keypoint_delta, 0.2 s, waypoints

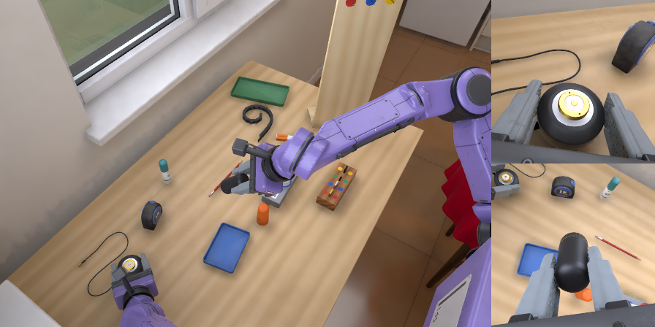R -7 667 492, -55 78 29, 3 -33 95, 32. L -293 928 414, -39 42 82, 91 4 41, 64. Base. Camera 970, 1 78 63, 100 -1 0

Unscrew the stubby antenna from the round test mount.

R529455505544510554548505531 L502515502490495497509502503
